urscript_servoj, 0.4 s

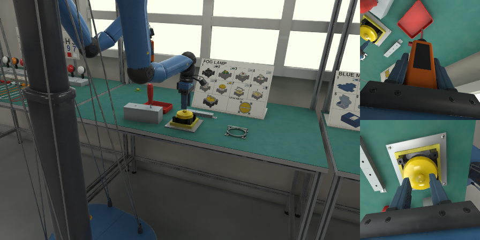R joints 6 -1 97 0 -96 -104, 429 -254 105, 0 0 -100, -99 -13 0, 38. L joints -20 20 108 7 -114 -22, 529 23 322, 20 -19 -96, 71 70 1, 46. Torso joints 830. Base. Camera -693 -817 567, 81 43 -40, 48 -88 3
servoj([0.1132, -0.0155, 1.6943, 0.0044, -1.6778, -1.8177]) # right
rq_move(151) # right
servoj([-0.3570, 0.3560, 1.8925, 0.1175, -1.9912, -0.3757]) # left
rq_move(129) # left
set_torso([0.830])
set_base([0.000, 0.000, 0.0000])

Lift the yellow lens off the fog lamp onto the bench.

servoj([0.1048, -0.0149, 1.6932, 0.0087, -1.6843, -1.8088]) # right
servoj([-0.3564, 0.3558, 1.8967, 0.1181, -1.9942, -0.3755]) # left
rq_move(156) # left
